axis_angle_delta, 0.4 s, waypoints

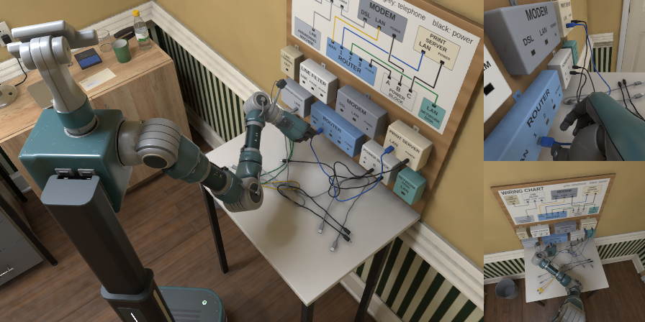R 449 -552 146, 46 -55 -69, -77 -64 0, 12, tips 16 28 124, 15 66 125, 6 44 74, -10 40 66, -22 39 59. Base. Camera -626 -485 1248, 64 11 -76, 8 -99 -8

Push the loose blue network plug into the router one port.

position: 1.7 -2.3 -3.3; rotation: -0.24 -0.08 0.97 2.0; gripper: 1.2; thumb: 0.0 0.0 0.0; index: 0.0 0.0 0.0; middle: 0.0 0.0 0.0; ring: 0.0 0.0 0.0; little: 0.0 0.0 -0.1
